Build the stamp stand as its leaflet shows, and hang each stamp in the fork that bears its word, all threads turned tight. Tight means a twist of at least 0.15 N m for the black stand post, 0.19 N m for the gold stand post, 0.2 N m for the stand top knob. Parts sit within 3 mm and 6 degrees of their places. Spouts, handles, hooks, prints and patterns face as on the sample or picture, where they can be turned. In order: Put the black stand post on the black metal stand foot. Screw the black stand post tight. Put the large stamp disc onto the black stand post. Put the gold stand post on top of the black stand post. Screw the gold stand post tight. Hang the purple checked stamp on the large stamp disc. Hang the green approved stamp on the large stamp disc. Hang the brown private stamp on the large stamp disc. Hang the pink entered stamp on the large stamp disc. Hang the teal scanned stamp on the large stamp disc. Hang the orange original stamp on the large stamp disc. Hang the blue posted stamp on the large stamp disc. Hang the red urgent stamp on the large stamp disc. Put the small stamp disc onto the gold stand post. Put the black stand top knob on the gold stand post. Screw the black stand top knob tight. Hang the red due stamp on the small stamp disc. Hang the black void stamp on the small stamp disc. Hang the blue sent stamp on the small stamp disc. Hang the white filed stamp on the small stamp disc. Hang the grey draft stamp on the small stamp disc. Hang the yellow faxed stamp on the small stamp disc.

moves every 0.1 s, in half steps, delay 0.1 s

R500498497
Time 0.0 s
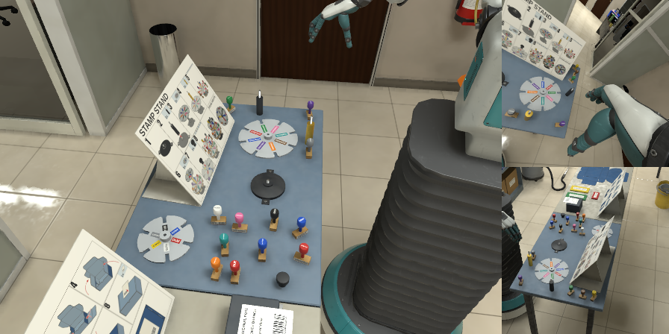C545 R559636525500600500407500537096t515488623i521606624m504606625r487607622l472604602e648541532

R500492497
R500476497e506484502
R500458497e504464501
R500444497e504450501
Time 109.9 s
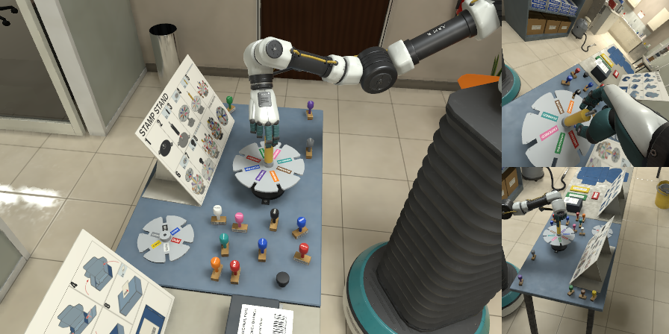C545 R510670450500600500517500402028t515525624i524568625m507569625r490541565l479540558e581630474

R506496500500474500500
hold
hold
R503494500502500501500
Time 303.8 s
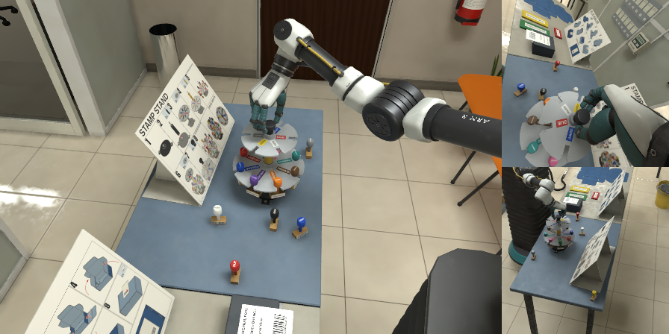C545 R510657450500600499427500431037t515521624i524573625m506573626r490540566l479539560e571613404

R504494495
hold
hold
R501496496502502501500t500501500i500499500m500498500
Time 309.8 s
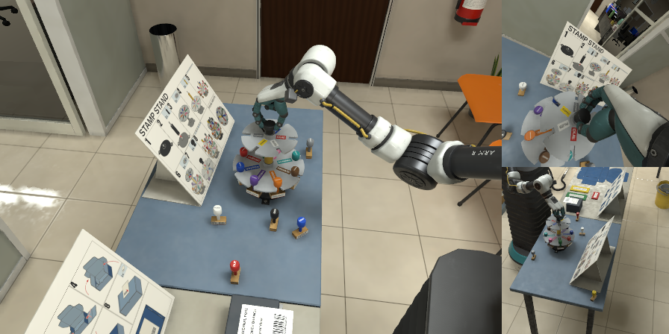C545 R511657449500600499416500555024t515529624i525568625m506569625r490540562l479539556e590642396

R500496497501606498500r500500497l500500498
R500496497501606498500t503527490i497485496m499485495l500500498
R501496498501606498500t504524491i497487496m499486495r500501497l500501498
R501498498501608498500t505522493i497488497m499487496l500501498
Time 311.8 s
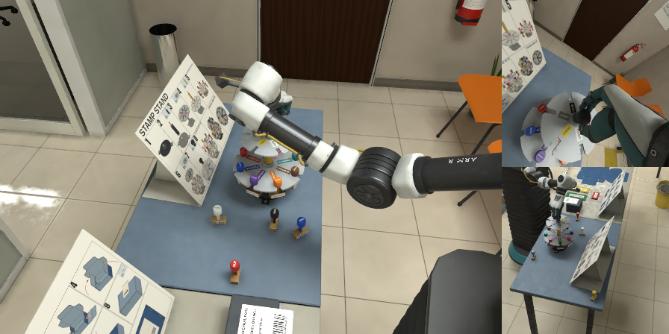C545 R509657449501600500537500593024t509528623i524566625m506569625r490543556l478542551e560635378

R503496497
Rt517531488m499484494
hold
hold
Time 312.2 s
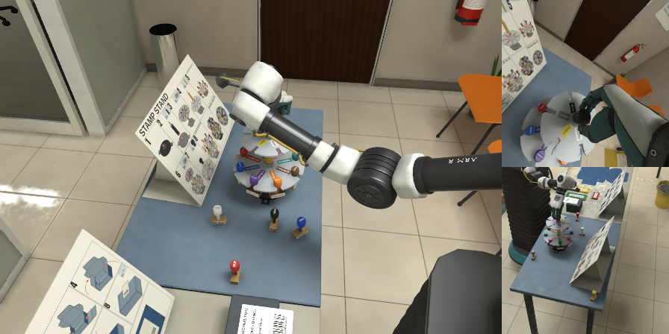C545 R509657449501600500533500594024t511528624i524566625m506568625r490543556l478542551e560635378

Rt514530488m500485494
R503496497t508515496i498493498m500493498
R504498498502502501500t499500500i500501500m499500500
Rt500498500i500502500m500502500
R505498497t500496500i500504500m500504500
Rt502492500i500508500m500508500r500499502l500499501
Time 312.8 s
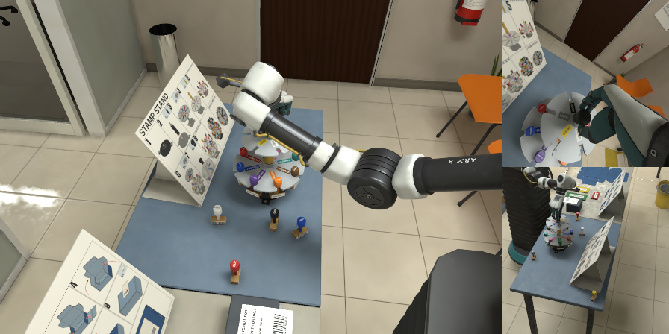C545 R510657449500600500534500594029t510525624i525568625m506570625r490543556l478542551e561636378

Rt504492500i499507500m500505500r500499504l500499503
Rt504496500i499503500m501501500r501497505l500499503
Rr500499506l501499505
R500494497t501501500i500499500l500500503
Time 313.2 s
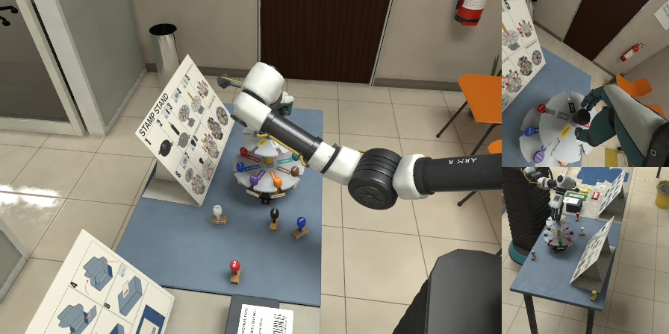C545 R510657449500600500534500594042t514518624i524575625m506575625r490540561l478540554e561636378

R498494499r500501503l500500503
Rr500500502
Rr500500502
Rl501500501
hold
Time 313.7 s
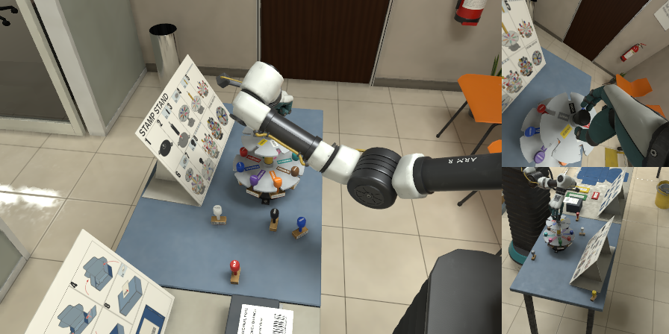C545 R510657449500600500534500594041t515519624i524574625m507575625r490540566l479540558e561635378

hold
R503476497t501503500i500499500m500498499l500499501
R504454498500496500500t501514498i499493499m500493498r500500498l500499499
R511436496500478500500t501504500i500498500m500497500r500499500l500499501
R519434490500458500500t501515497i499492499m499492499r500500498l500500499
R514450470500440500500t499495501i501501500m500502501r500500501l500500501
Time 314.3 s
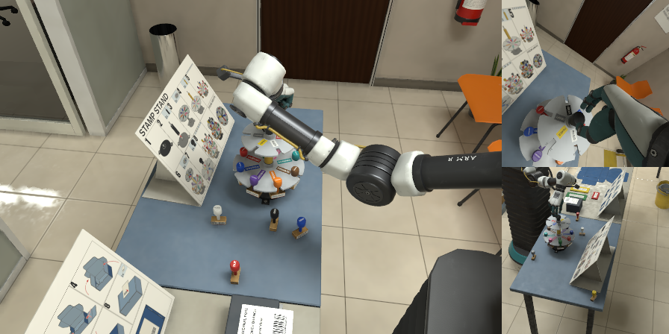C545 R510650449500600500529500596028t516527623i523570625m507570624r490540565l478539559e561634379

R504472446500430500500i501502501
R489498420500426500500t499491502
R479514404500426500500
R472528393500426500500
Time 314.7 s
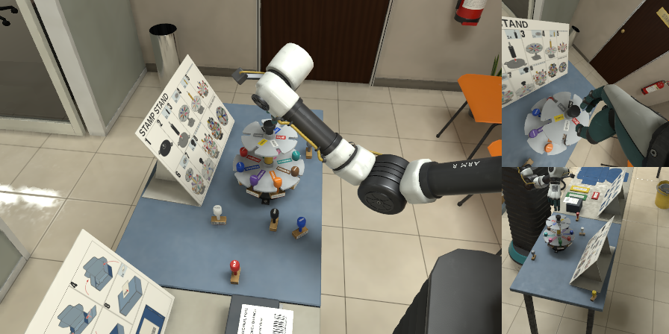C545 R511644441500600500485500599033t515523624i524571626m506571625r490540566l478539559e568642378

R472534390500426500500
R473542392500426500500
R475546399500426500500
R477554403497426500500
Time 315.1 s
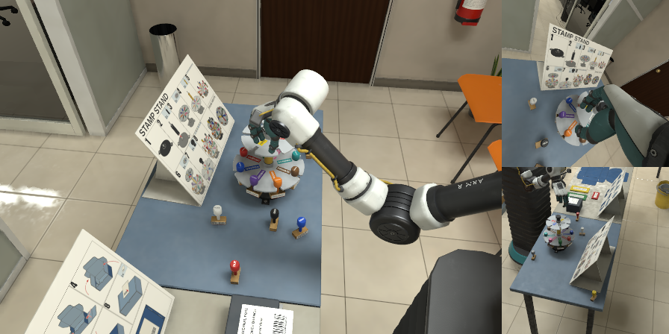C545 R506651420500600501439499579034t515522625i524571626m506572625r490540566l478539559e573652366

R476558407497426500500
R474564413500426500500
R471568416500426500500
R470572417500426500500
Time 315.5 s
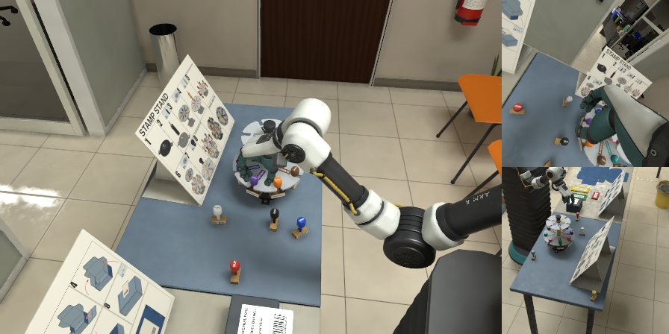C545 R501663402500600500408500539034t515522625i524571626m506572625r490540566l478539559e578658357

R469572422499426502500
R466572425499426502500
R467574428500426500500
R468572432500432500500
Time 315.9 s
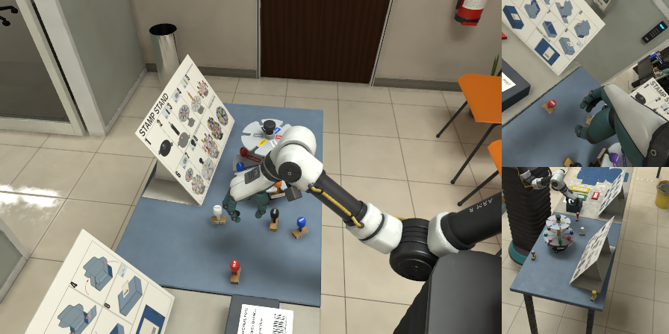C545 R494677386500600500401500489034t515522625i524571626m506572625r490540566l478539559e579660352

R472568440500440500500
R477558452499452502500
R486546467499466502500
R493532481500480500500
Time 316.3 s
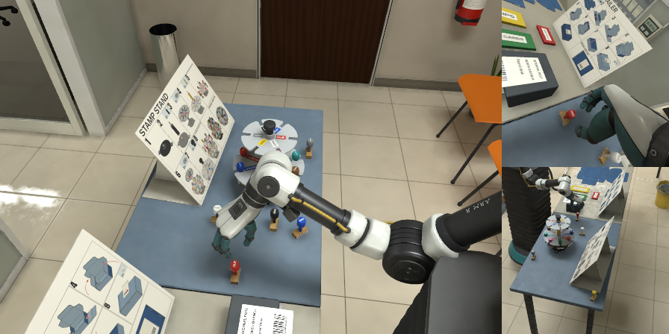C545 R488692374500600500414500449034t515522625i524571626m506572625r490540566l478539559e574657350

R496520489500490500500
R500508494
hold
R501498498502500501500
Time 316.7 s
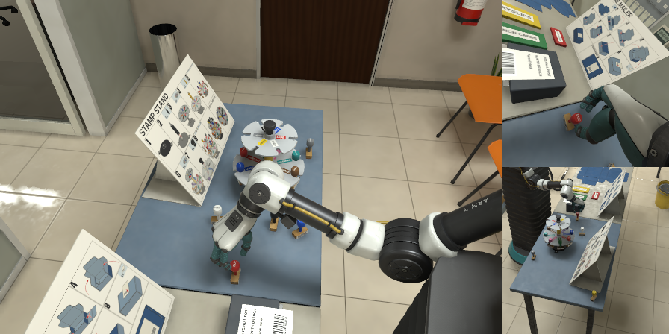C545 R487697372500600499419500441034t515522625i524571626m506572625r490540566l478539559e572656350

hold
hold
R503506497
R503518497
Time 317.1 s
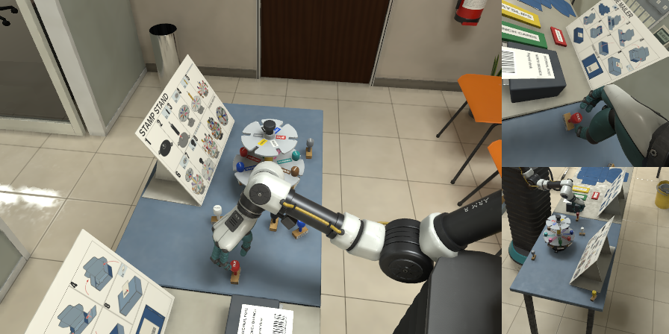C545 R487697372500600500420500441034t515522625i524571626m506572625r490540566l478539559e573657350

R503526497
R501526498t500506500i500493500m500494500
R500520497m500489500
R500514497t500506500i500493500m500493500
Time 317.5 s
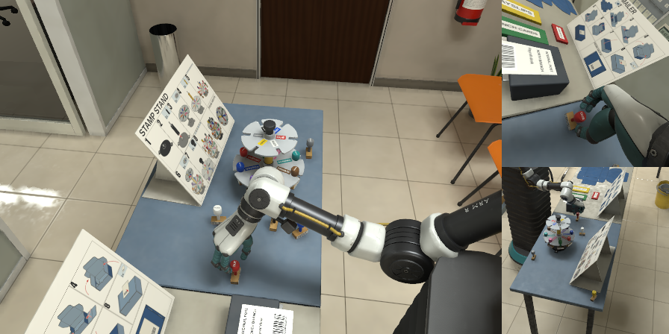C545 R487702372500600500419500441031t515523625i524570626m507570625r490540566l478539559e573657350

R500508497t500505500i500494500m500495500
R503504497t500504500
Rt500501500i499497499m500499500
Rt502513496i498492497m499494497r500500499l501500499
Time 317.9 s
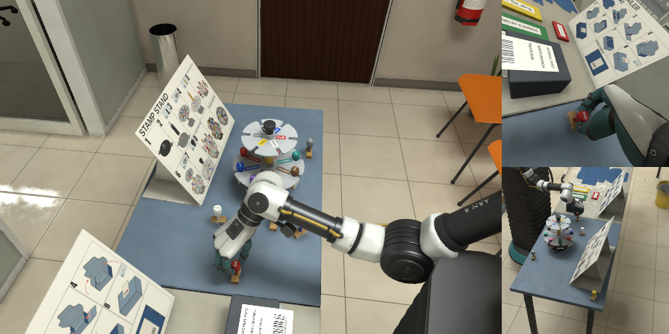C545 R487705372500600500420500441018t515529625i525563626m507562626r490540566l478539559e573657350

Rt503524491i497487495m499489495r500500497l501500497
Rt503525490i498487495
Rt503524491i498486495m500489495r500500497l501500497
Ri498485495r500500497
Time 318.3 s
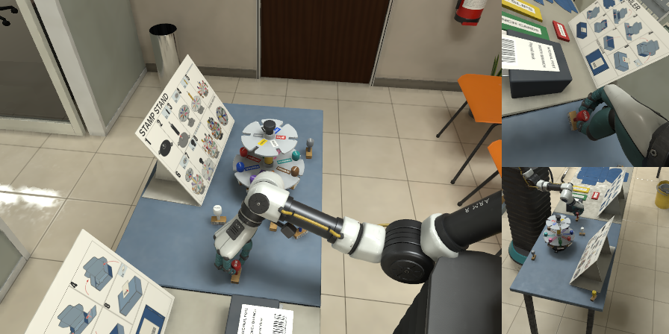C545 R487705372500600500419500441015t515531624i524562626m506561625r490540563l479539557e574657350

R501492498t502524491m500488495r500500497l501501498
R503478500t502521493i497487496m499490496r500500497l500500498
R508458506500498500500t501515495i498491497m499493497l500500498
R523436522t501513496m499494498r500501497l500500498
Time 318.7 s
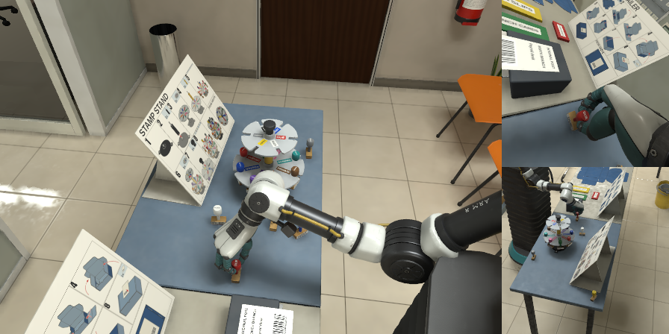C545 R487704372500600500419500441015t515531624i525561626m507561625r490540560l479540554e574657350

R540422539500496500500t501512497i498492498l500501498
R558420559
R569426571500496500500t502515495i498491497r500501499l500501499
R575432579501496498500t502516495m500494497l500501499
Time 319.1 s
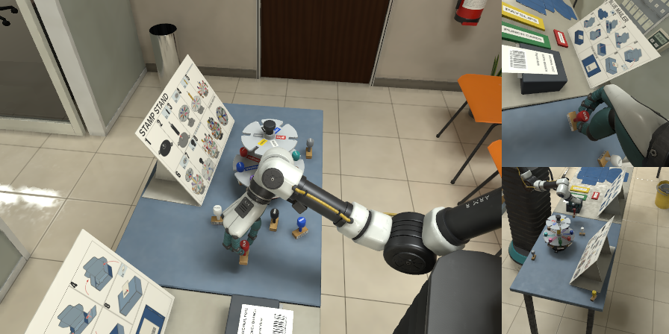C545 R494690379499600500421499439016t514530624i524561626m506561625r490541557l479540552e578658357

R578438581500494497500r499501499
R578442584t502516495m500493497r499501499l500501500
R580446585t502518494i498490496m500492497r500501499l500501500
R579450587500498500500t502519494i498489497r500501499
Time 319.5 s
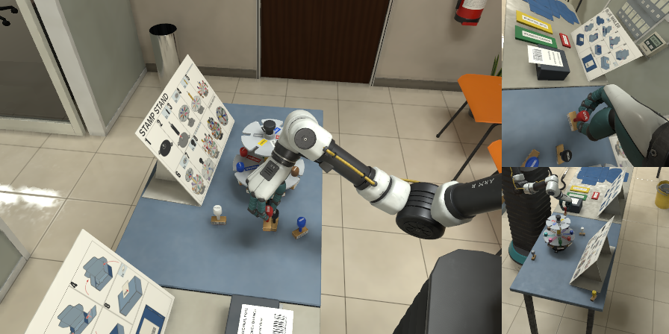C545 R509678396500600500423500437015t514530624i524561626m506561625r490542556l478541551e591656377

R577452588t503520493i498489496
R576454590500500500500i498488496m500491496
R574452593500502500500t502513496i499491497m500494498
R567454598500504500500
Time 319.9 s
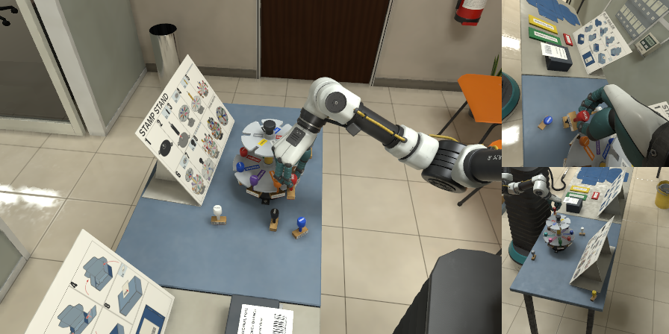C545 R525669414500600501423500436015t514531624i524561626m506561625r490543556l478542551e609643398

R557454600500506500500i498492498
R543464598500508500500
R524474590500506500500
R501488574500504500500
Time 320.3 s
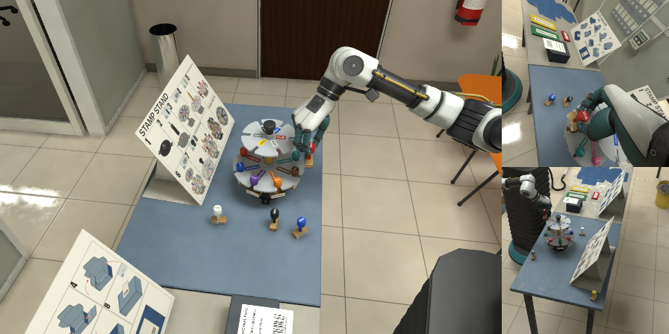C545 R537661434500600500421500439016t515530624i524561626m506561625r490543556l478542551e621627411

R483500551500502500500
R475506526t501514496i499491497
R479504509t501512497i499492497m500495498
R490500499501500498500t501511497
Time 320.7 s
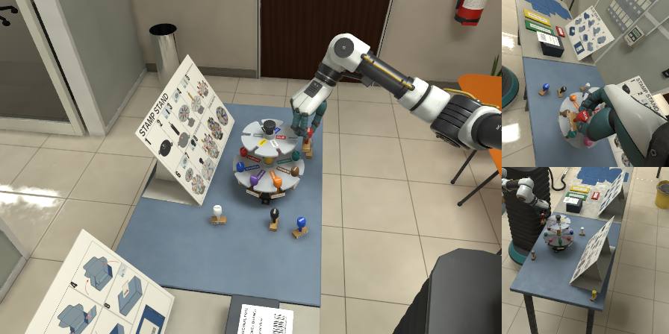C545 R535661446499600499419499441016t515530624i524561626m506561625r490543556l478542551e611627411

Ri498493498
Rt502512497
Rt502513497
hold
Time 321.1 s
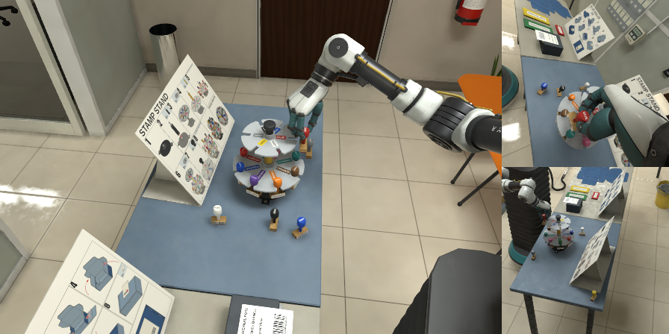C545 R534661446500600500419500441016t514530624i524561626m506561625r490543556l478542551e608628410

hold
Rt501511497
Rt501510497i499493498m500496498
R501498498t501509498i499494498
hold
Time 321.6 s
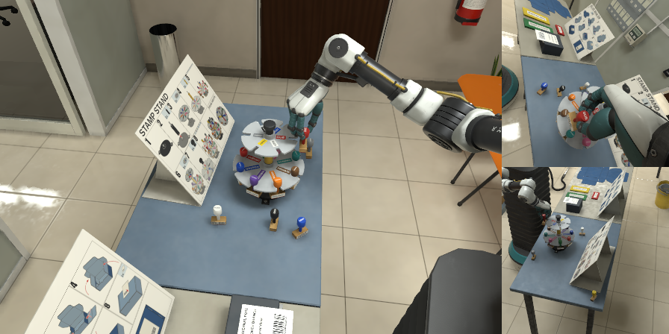C545 R534661446500600500419500441016t515530624i524561626m506561625r490543556l478542551e608628410

hold
Rt501511497
hold
R495496496500502500500i499494498
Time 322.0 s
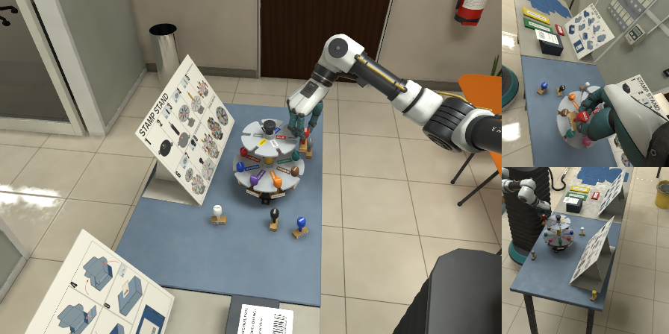C545 R534661446500600500419500441016t514529625i524561626m506561625r490543556l478542551e608628410

R490496497498504499500
R480496499497506497500t501511497i499493498
R474494499t501512497
R472496500
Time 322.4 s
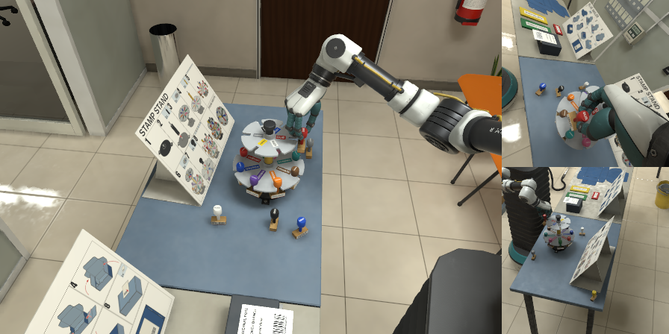C545 R532661446501600499418500443016t514530624i524561626m506561625r490543556l478542551e605629409

R473498501500500500500i498493498
R476500501
R483502499
R491504498
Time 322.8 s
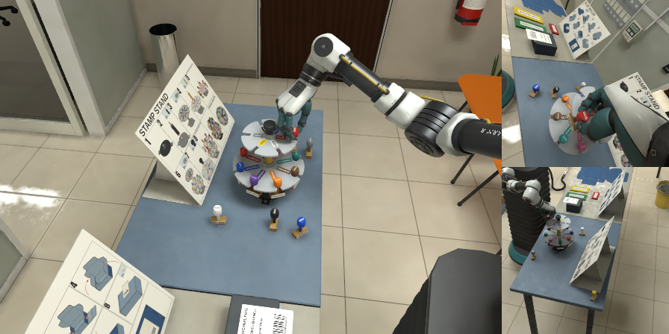C545 R526662447501600498418500443016t514530624i524561626m506561625r490543556l478542551e597629408

R496506499
R498506499
R500504497
R501502496t501505499i499497499m500498499
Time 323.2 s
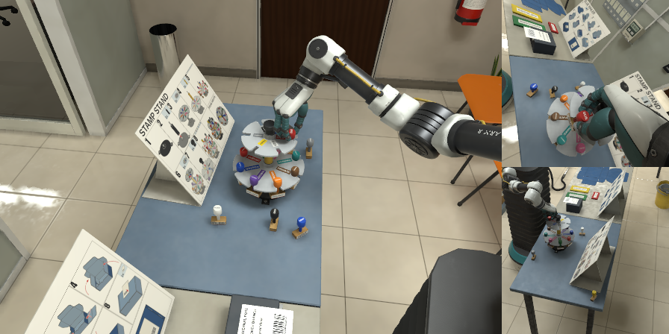C545 R524663447501600498418500443016t514530624i524561626m506561625r490543556l478542551e594629407

Rt501500500i500500501m500499500
Rt500498500i500502500m500502500
Rt500496500i500504500m500504500
Rt500494500i500508499m500507500r500499502l500499501
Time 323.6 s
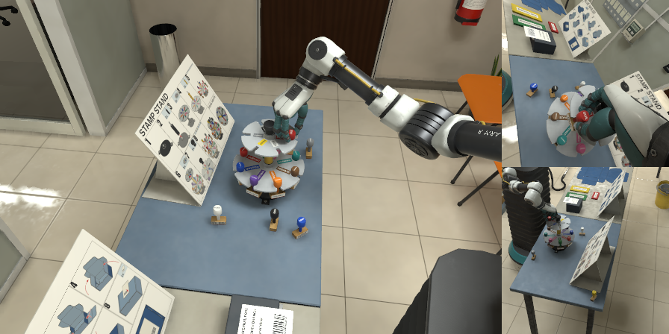C545 R524664447501600498418500443020t514528625i524563626m507562625r490543556l478542551e594629407

Ri500508499m500506500r500497503l501498505
Rt500498500i500506499r500498506l500499503
Rt501500500i500501500r500499504l501499505
Ri500499500l501499504
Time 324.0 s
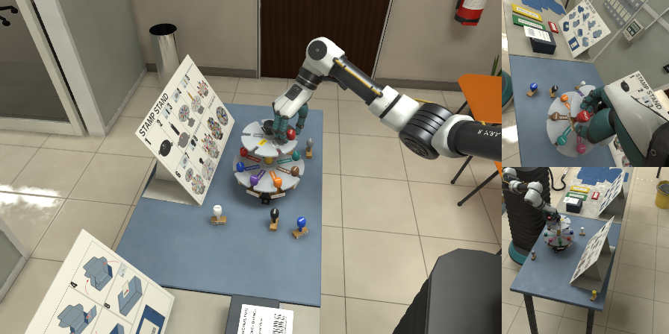C545 R524664447501600498418500443031t514523625i524571625m507569625r490540561l478540555e594629407

Ri500498500r500500502
Rr500500502l500500502
Rr500500503
Rr500500504l500500501
R501494496t500497499i500502500m500502500r500500504
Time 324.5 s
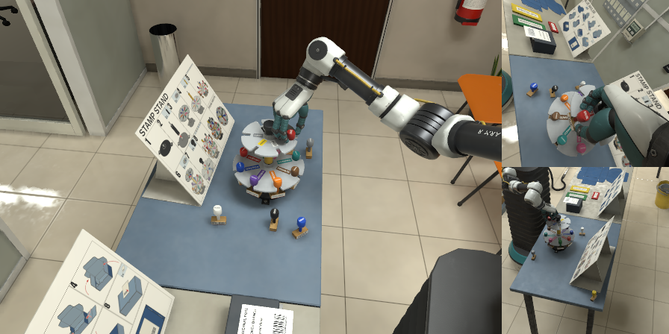C545 R525664447501600498418500443030t515524625i524569625m507569625r490539564l478540559e594629407

R500478494502500501500t500496499m500503500r500501504
R497458487505500504500t500498500r500502503
R495452465506504502500
R497464438503506500500r500500499
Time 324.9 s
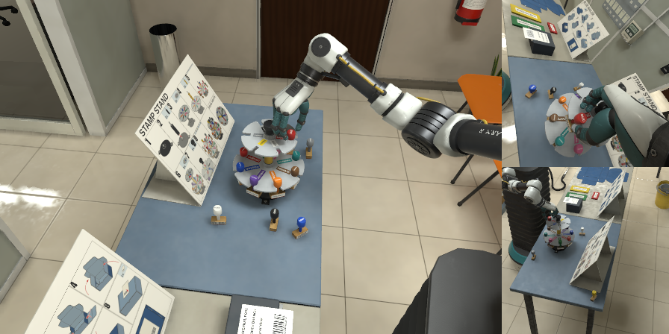C545 R524660446500600500417500444035t515521624i524571625m507572625r490540568l479539559e596629407

R493496408500506500500t500501500
R489526392500506500500r500500498
R483554387499506502500r500500499
R480570390
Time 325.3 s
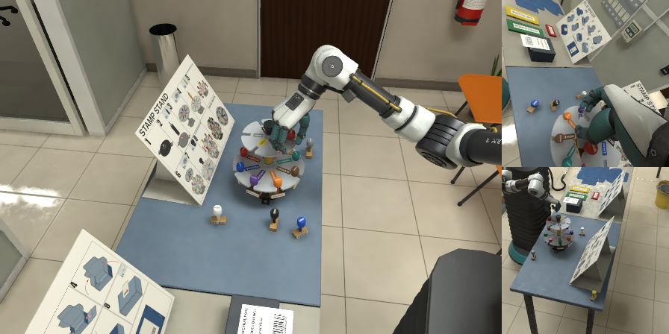C545 R522661429500600501415501448035t515522624i524571625m507572625r490540567l479539559e604635405

R478586408
R475596427
R472602458
R474598484500498500500
